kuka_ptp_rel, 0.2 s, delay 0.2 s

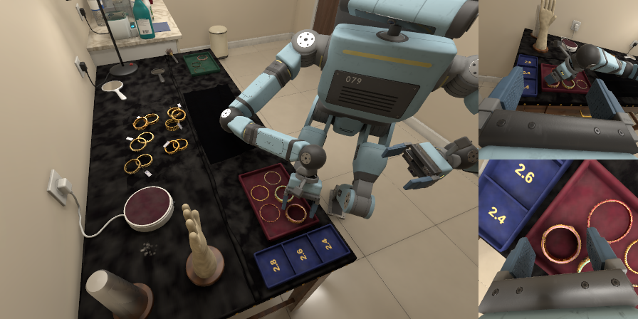R joints 57 29 -63 106 37 -90 -122, 628 -116 52, 50 4 -86, 8 -100 0, 77. L joints 54 51 -60 131 30 -25 -131, 516 96 234, 57 -82 -7, -81 -58 10, 94. Torso joints 188. Camera 1059 -124 709, -61 -28 -74, -41 91 0

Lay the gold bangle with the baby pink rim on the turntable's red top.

R: PTP_REL {A1 -0.46, A2 0.03, A3 -0.34, A4 -0.32, A5 -0.48, A6 0.69, A7 0.06}
